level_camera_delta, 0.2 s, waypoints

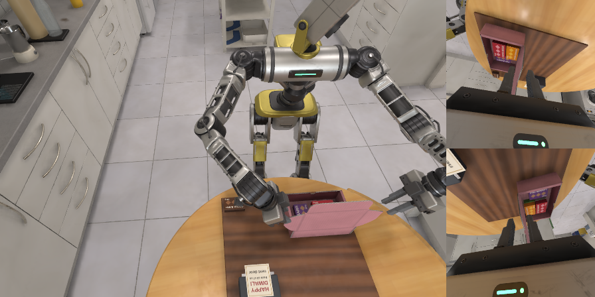R 162 736 335, 53 85 4, -7 0 100, 26. L 480 736 358, -53 85 -4, 7 0 -100, 26. Base. Camera 1702, -3 78 63, 100 3 0

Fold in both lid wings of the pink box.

R507512501500500500497 L494512499500500500498 B500500500
